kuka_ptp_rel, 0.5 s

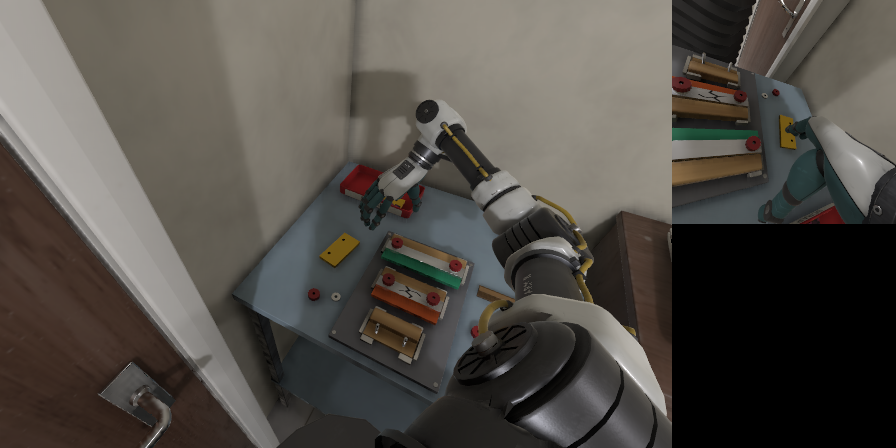R joints 24 61 75 96 -103 -82, 391 -510 88, -2 3 -100, 21 98 2, 96, tips 15 -19 119, 21 109 123, 4 112 122, -12 113 118, -29 111 97. Torso joints 358. Base. Head -39 44. Camera 69 -58 611, 53 -45 -72, -63 -77 2

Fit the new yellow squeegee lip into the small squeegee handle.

PTP_REL {A1 -0.06, A2 0.07, A3 -0.07, A4 0.09, A5 0.03, A6 -0.11}
SET_base({forward -9.6, left -3.5, turn_left 4.36})
